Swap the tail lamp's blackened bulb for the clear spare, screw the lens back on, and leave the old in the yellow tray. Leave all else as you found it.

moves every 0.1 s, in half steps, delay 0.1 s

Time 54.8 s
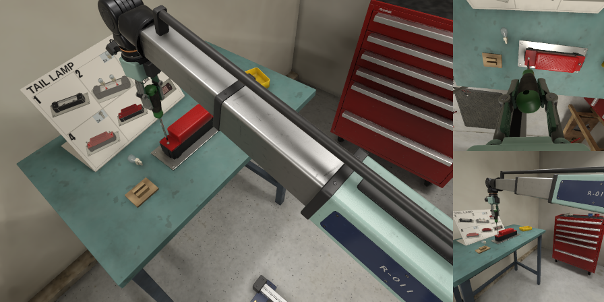C552 R441628391500600500555500584033e457576374

R498508501
hold
hold
hold
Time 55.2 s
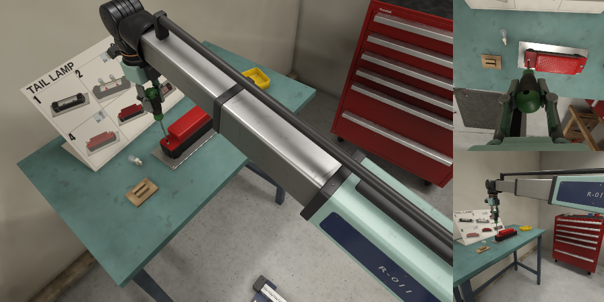C552 R440629392500600500555500584033e457577374

R501502502500502500500
R501504502
R500506500
R500506500
R500506500
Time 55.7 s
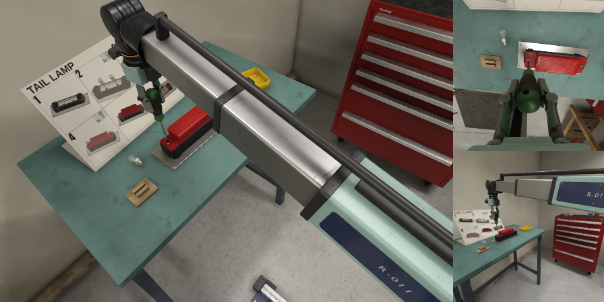C552 R440630392500600500556500583033e457578374

R500506500500492500500
R500506500500454500500
R500506500500408500500
R500506500500376500500
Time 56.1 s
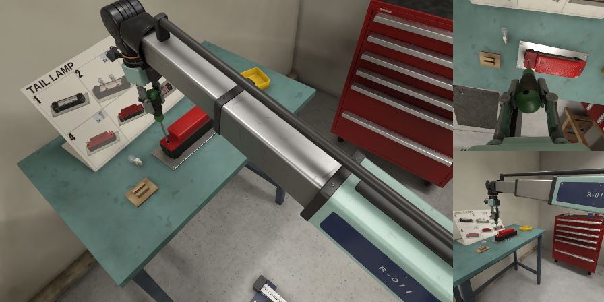C552 R440631392500600500536500593033e457578374

R500506500500362500500
R500506500500358500500
R500506500500358500500
R500506500500358500500
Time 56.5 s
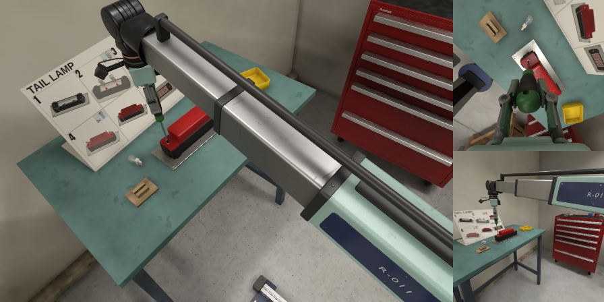C552 R440631392500600500456500590033e458578374

R500506500500358500500
R500504500500358500500
R498504501500358500500
R498504501500358500500
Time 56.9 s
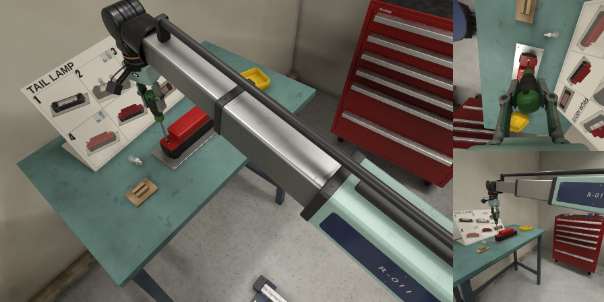C552 R441631392500600500404500527033e458579374

R498504501500358500500
R498504501500358500500
R498504501500358500500
R500504500500360500500
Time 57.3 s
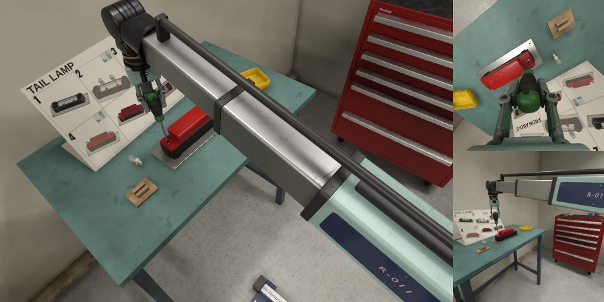C552 R440631392500600500415500447033e457578374

R500504500500360500500
R500504500500360500500
R500504500500358500500
R500504500500358500500
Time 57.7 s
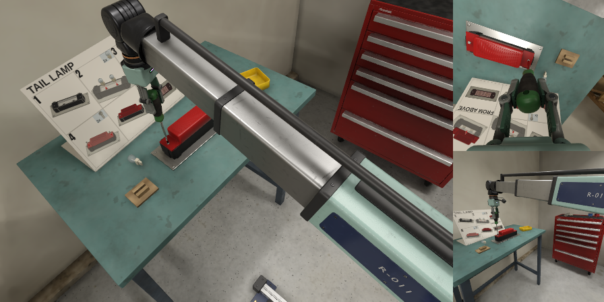C552 R440631392500600500482500402033e458578374

R500504500500358500500
R500504500500358500500
R500504500500358500500
R500504500500358500500
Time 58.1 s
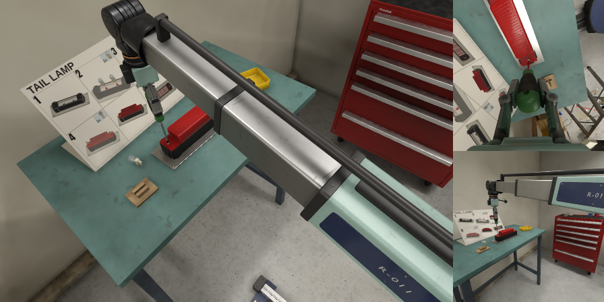C552 R440631392500600500562500421033e458578374

R500504500500358500500
R500504500500358500500
R500504500500360500500
R500504500500360500500
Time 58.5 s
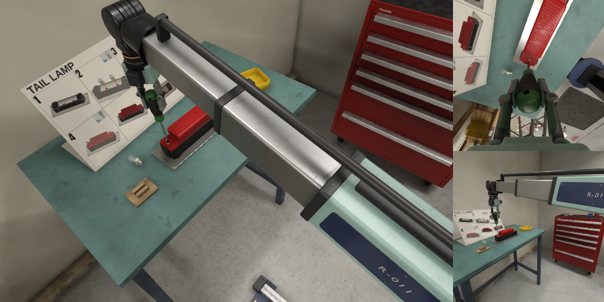C552 R441631392500600500600500493033e458578374

R500504500500366500500
R500504500500404500500
hold
hold
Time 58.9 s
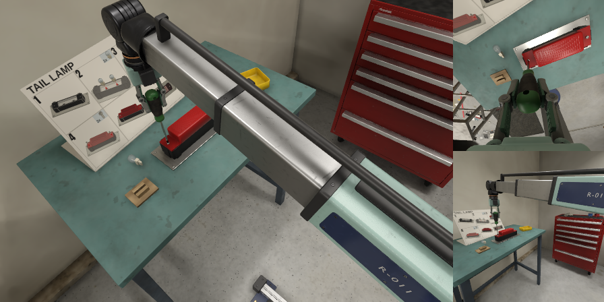C552 R441631392500600500586500552033e458578374

hold
hold
R500500500
R500494500499508498500
R499494498499544498500
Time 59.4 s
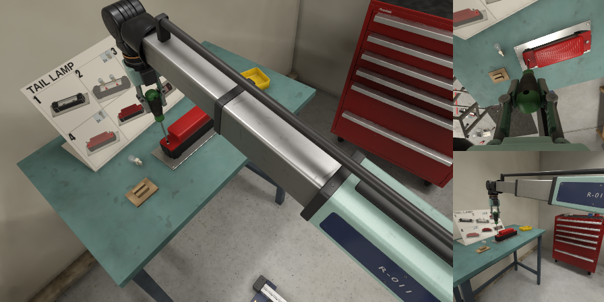C552 R440631392500600500585500552033e458578374

R499496498500588500500
R500500500500620500500
R498500501500634500500
R500500500500636500500
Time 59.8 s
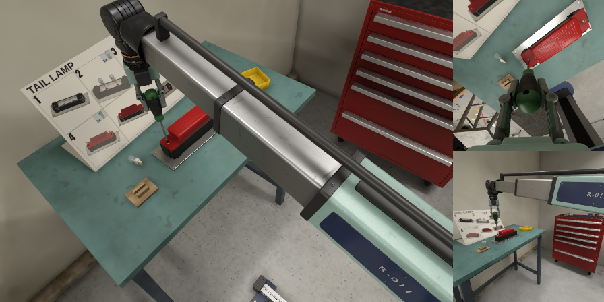C552 R440630392500600500600500505033e457578374

R500498500500636500500
R500500500500636500500
R500500500500636500500
R500500500500638500500
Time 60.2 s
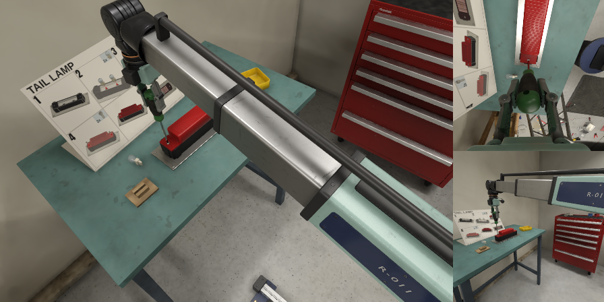C552 R440630392500600500573500431033e458578374

R500500500500638500500
R500498500500638500500
R500500500500636500500
R500500500500636500500
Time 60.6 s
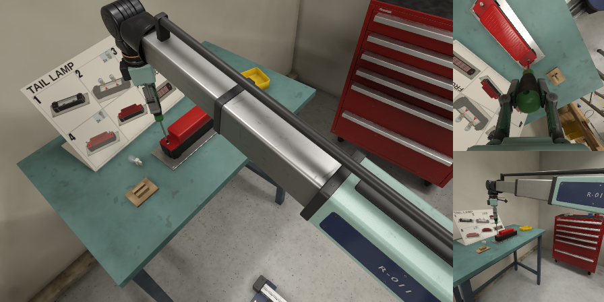C552 R440630392500600500489500401033e458578374

R500500500500636500500
R500500500500638500500
R500498500500638500500
R500498500500638500500
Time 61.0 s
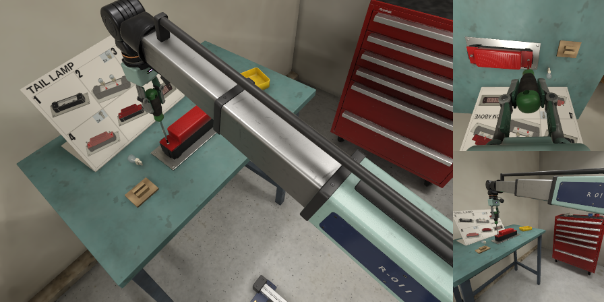C552 R440630392500600500427500432033e458578374

R501500502500636500500
R501500502500636500500
R500500500500636500500
R500500500500638500500
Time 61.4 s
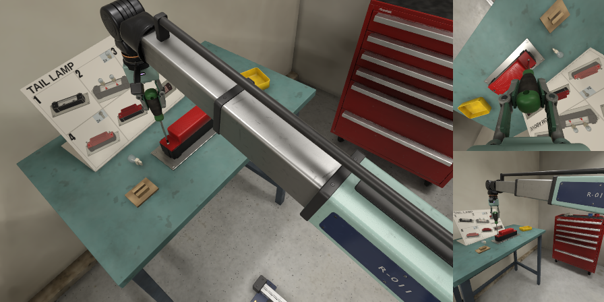C552 R440630392500600500400500506033e457578374

R500500500500638500500
R500500500500638500500
R500500500500630500500
R502504499500592500500
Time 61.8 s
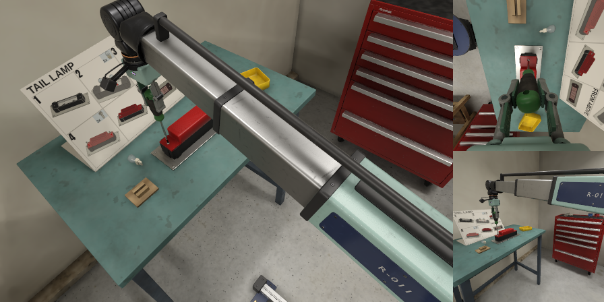C552 R440630392500600500436500577033e457578374

R502506499501540502500
R500506500501470502500
R500504500500414500500
R498504501500380500500
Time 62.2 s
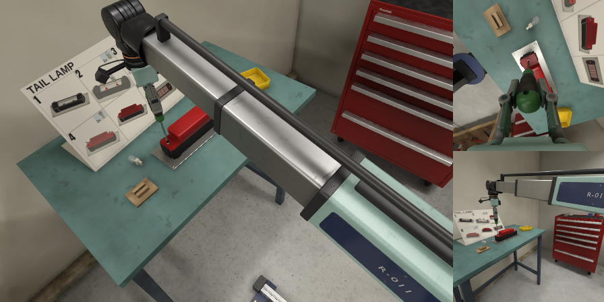C552 R441631392500600500450500587033e458578374

R498504501500366500500
R500504500500362500500
R500504500500360500500
R500504500500360500500
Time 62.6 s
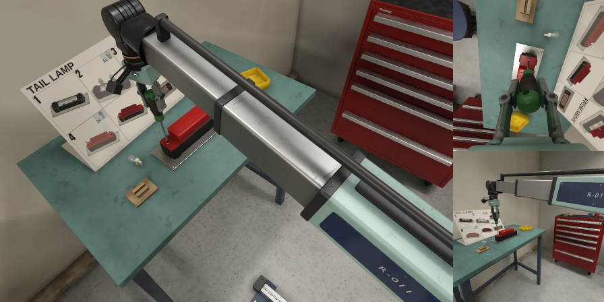C552 R441631392500600500404500527033e458578374

R498504501500362500500
R498504501500362500500
R498504501500362500500
R500504500500360500500
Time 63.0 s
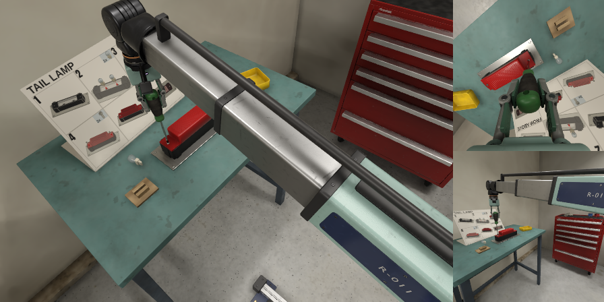C552 R440631392500600500414500449033e458578374

R500504500500360500500
R499504498500360500500
R499504498500362500500
R499504498500362500500
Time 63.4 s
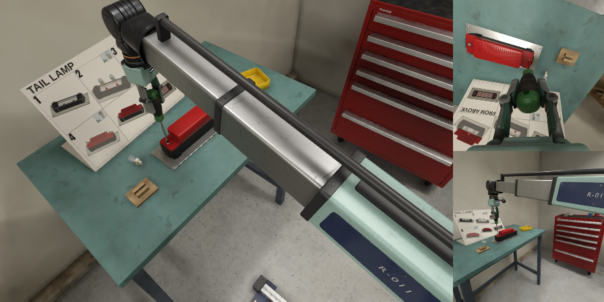C552 R440631392500600500488500401033e458578374

R500504500500362500500
R500504500500360500500
R500504500500360500500
R500504500500360500500
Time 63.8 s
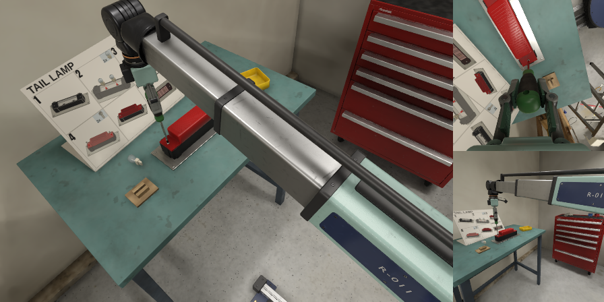C552 R440631392500600500556500417033e458578374

R500504500500360500500
R498504501500362500500
R498504501500362500500
R500504500500362500500
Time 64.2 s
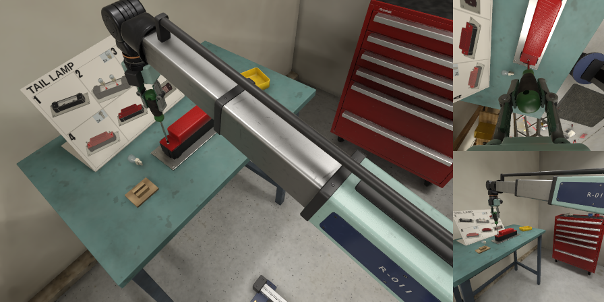C552 R440631392500600500599500484033e458578374

R500504500500368500500
R500504500500406500500
R500504500500448500500
hold
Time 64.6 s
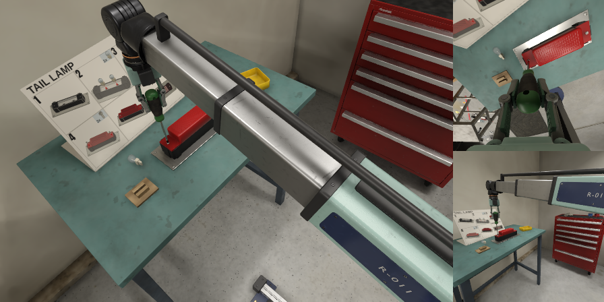C552 R440631392500600500587500550033e458578374

hold
hold
R500498500
R500494500500508500500
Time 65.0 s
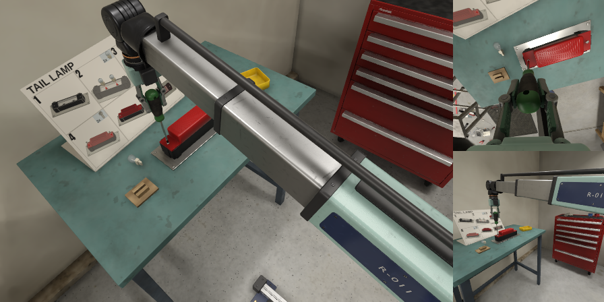C552 R441631392500600500585500553033e458578374

R500494500500546500500
R499496498500588500500
R497500499500620500500
R498500501500632500500
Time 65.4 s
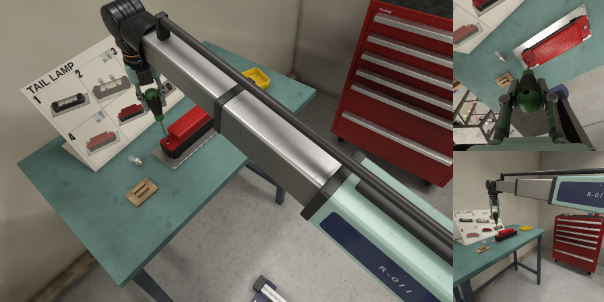C552 R440630391500600500599500515033e458578374

R500500500500636500500
R500500500500638500500
R500500500500638500500
R500500500500636500500
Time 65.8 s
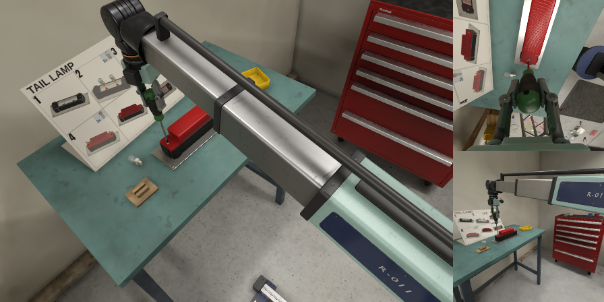C552 R440630392500600500579500439033e458578374

R500498500500636500500
R500498500500636500500
R500500500500638500500
R500500500500638500500
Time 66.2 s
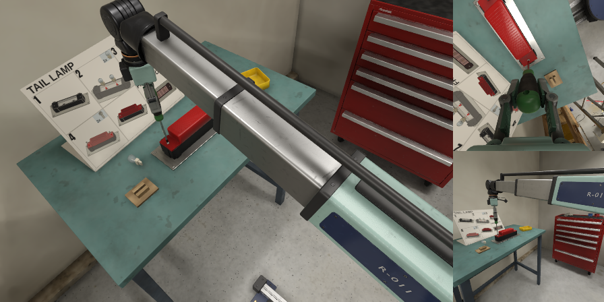C552 R440630392500600500510500400033e458578374

R500500500500638500500
R500500500500636500500
R500500500498636501500
R501500502498636501500
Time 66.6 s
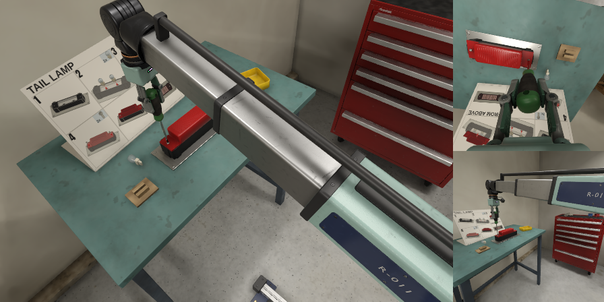C552 R440630392500600500434500424033e457578374

R501498502500638500500
R500498500500638500500
R500500500500638500500
R502500499500636500500
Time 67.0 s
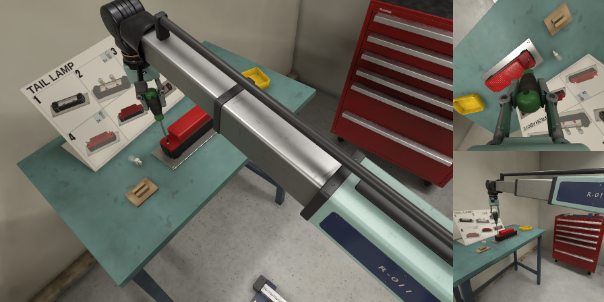C552 R440630392500600500400500496033e457578374

R502500499500636500500
R500500500500636500500
R500500500500638500500
R500500500500630500500
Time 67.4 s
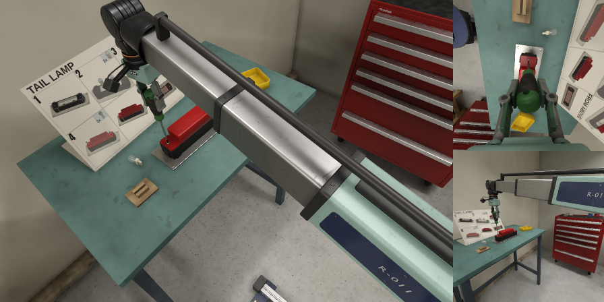C552 R440630392500600500428500570033e458578374

R500504500500592500500
R500506500500540500500
R500506500500470500500
R500506500500416500500
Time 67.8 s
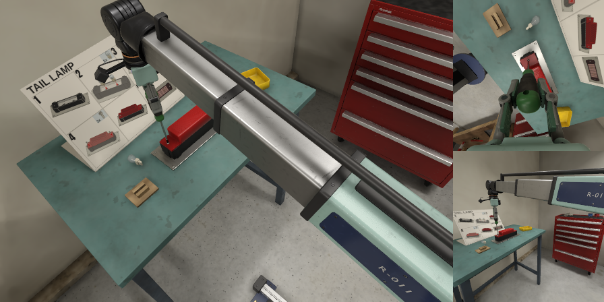C552 R440630392500600500456500590033e458578374

R500506500500380500500
R500504500500366500500
R500504500500362500500
R500504500500360500500
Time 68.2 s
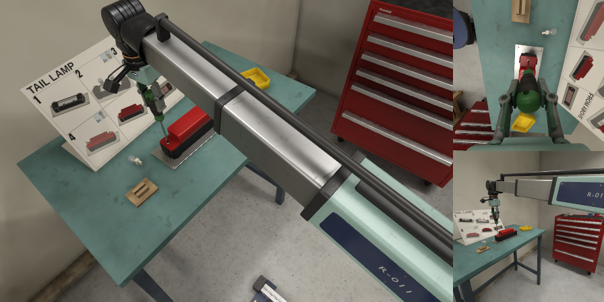C552 R441631392500600500407500537033e458578374

R500504500500360500500
R498504501500360500500
R498504501500362500500
R498504501500362500500
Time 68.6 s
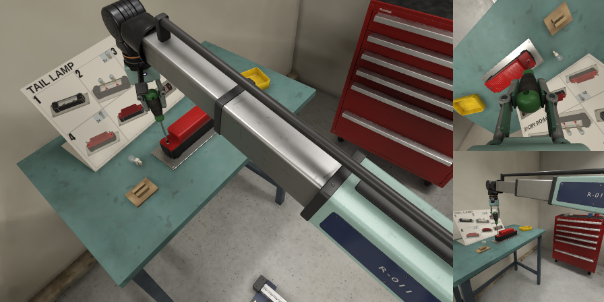C552 R440631392500600500409500458033e458578374

R500504500500360500500
R500504500500360500500
R500504500500360500500
R500504500500362500500
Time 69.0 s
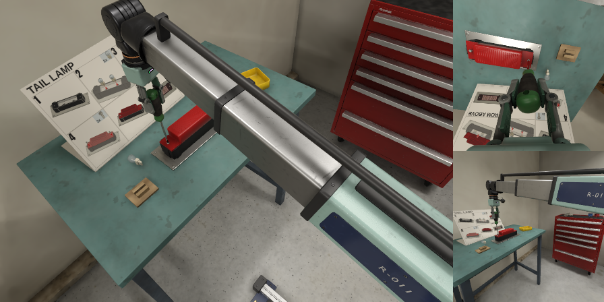C552 R440630392500600500469500405033e458578374

R500504500500362500500
R500504500500360500500
R499504498500360500500
R499504498500360500500
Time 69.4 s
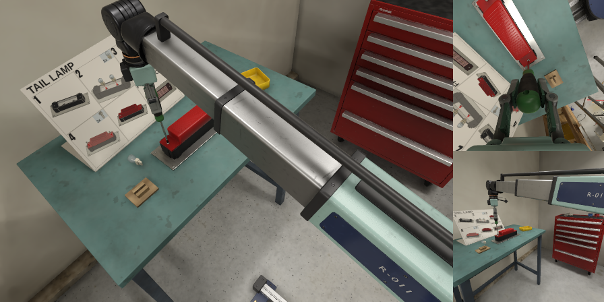C552 R441630392500600500548500412033e458578374

R499504498500362500500
R500504500500362500500
R500504500500360500500
R500504500500360500500
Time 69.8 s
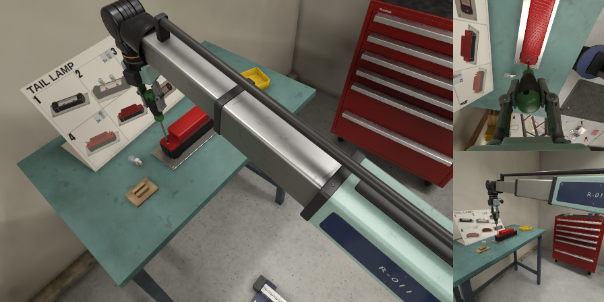C552 R440630392500600500597500474033e458578374

R500504500500360500500
R500504500500368500500
R500504500500406500500
hold
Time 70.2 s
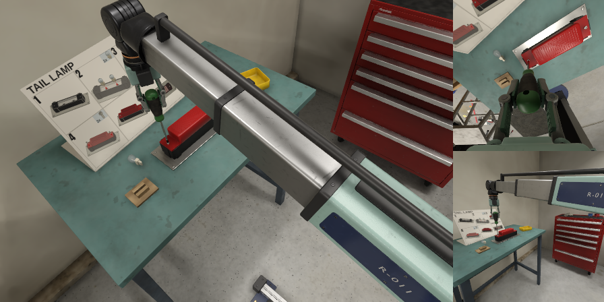C552 R440630391500600500588500547033e458578374

hold
hold
hold
R498498501500498500500
R498494501500506500500
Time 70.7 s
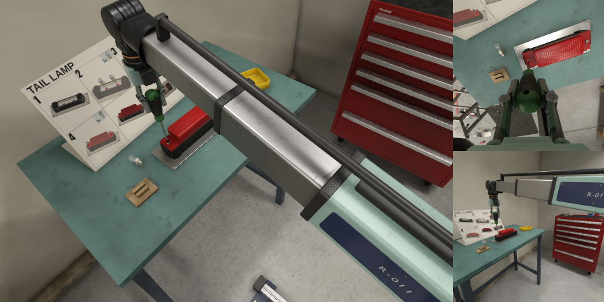C552 R441630391500600500585500553033e458578374

R498494501500544500500
R500496500500588500500
R502500499500620500500
R500500500500632500500
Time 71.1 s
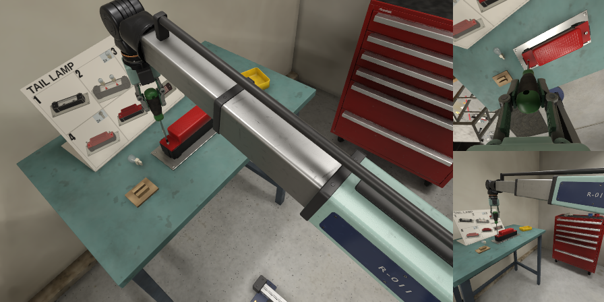C552 R440630392500600500597500524033e457578374

R500500500500636500500
R500500500500636500500
R500500500500636500500
R500500500500636500500
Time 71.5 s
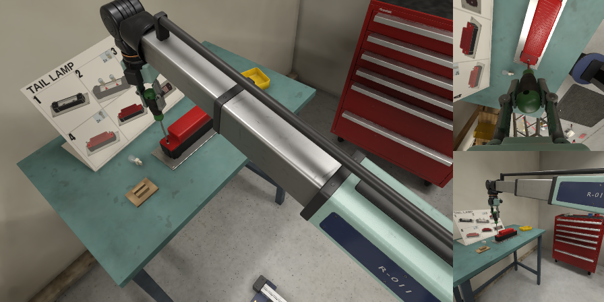C552 R440630392500600500585500447033e457578374

R500500500500638500500
R500500500500638500500
R500500500500638500500
R500498500500636500500
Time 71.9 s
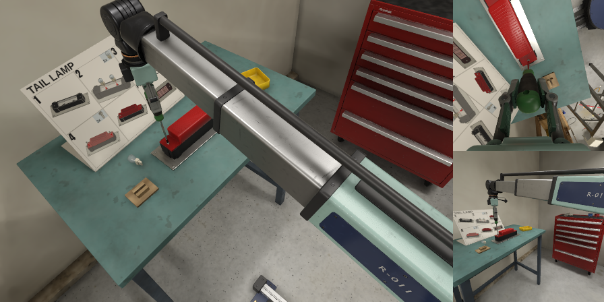C552 R440630392500600500520500402032e458578374

R500498500500636500500
R500498500500636500500
R500500500500638500500
R500500500500638500500
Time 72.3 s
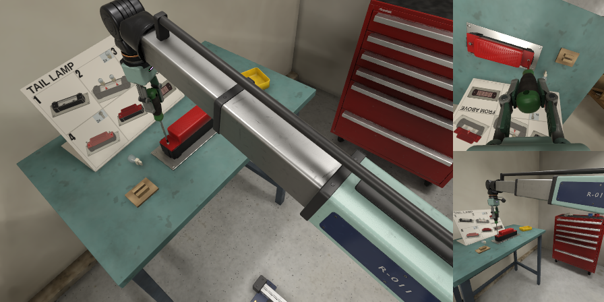C552 R440630392500600500443500418032e457578374

R500500500500638500500
R500500500500636500500
R500500500500636500500
R500500500500636500500
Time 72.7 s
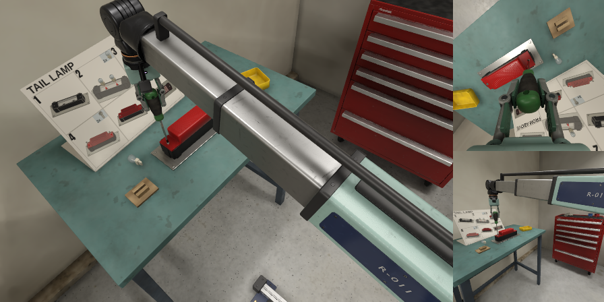C552 R440630392500600500401500486032e457578374

R500500500500638500500
R500500500500638500500
R500500500500638500500
R502500499500630500500
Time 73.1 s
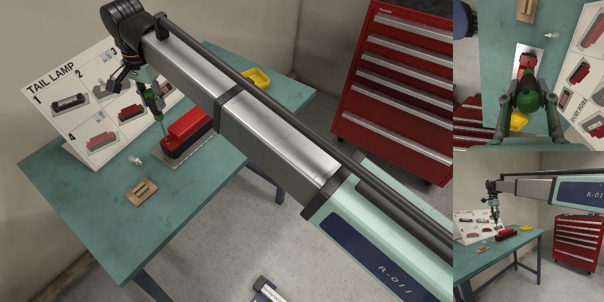C552 R440630392500600500429500570032e457578374

R502502499500592500500
R500506500500540500500
R500508500500470500500
R500506500500414500500
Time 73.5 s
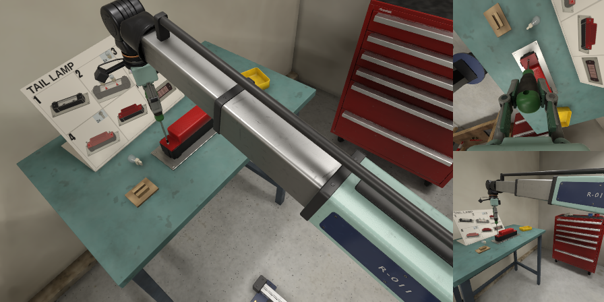C552 R440630392500600500459500591033e457578374

R500506500500380500500
R500504500500366500500
R500504500500362500500
R498504501500360500500
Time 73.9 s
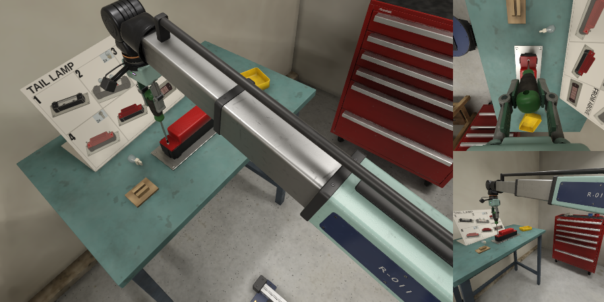C552 R441630392500600500411500546033e458578374

R498504501500360500500
R498504501500362500500
R498504501500362500500
R498504501500362500500
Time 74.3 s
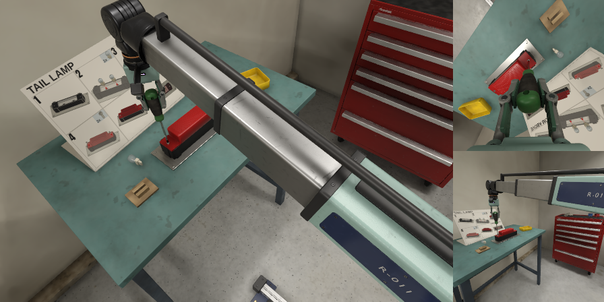C552 R440630392500600500409500458033e458578374

R498504501500360500500
R500504500500360500500
R500504500500360500500
R500504500500360500500
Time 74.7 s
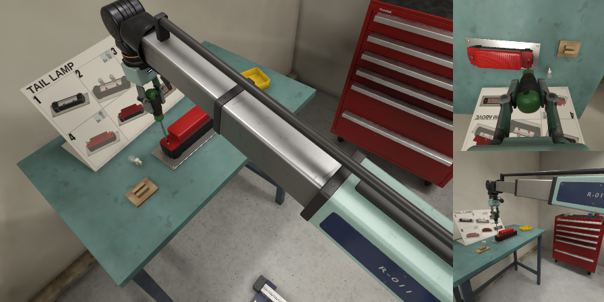C552 R440630392500600500459500409033e458578374

R500504500500360500500
R500504500500362500500
R500504500500362500500
R500504500500362500500
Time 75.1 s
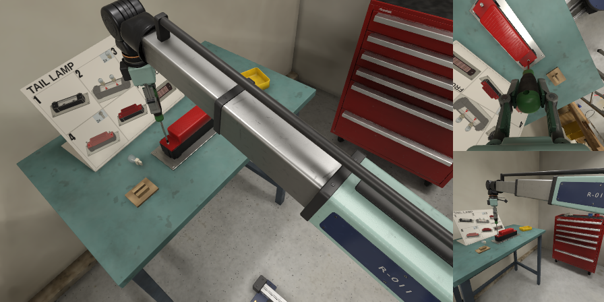C552 R440630392500600500547500412033e458578374

R500504500500360500500
R500504500500360500500
R500504500500360500500
R500504500500362500500
